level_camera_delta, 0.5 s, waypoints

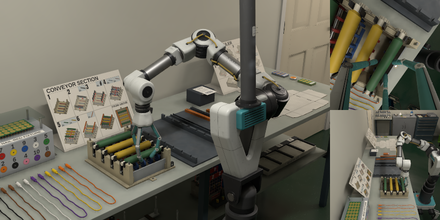R -81 948 1744, 1 100 0, 67 0 -75, 48, tips 0 -32 200, 25 16 199, -25 16 199. Base. Camera 1033, 0 39 92, 100 -1 0

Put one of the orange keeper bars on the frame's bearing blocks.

R502476501500500500493t500506499i499498500m502498500 B500500500
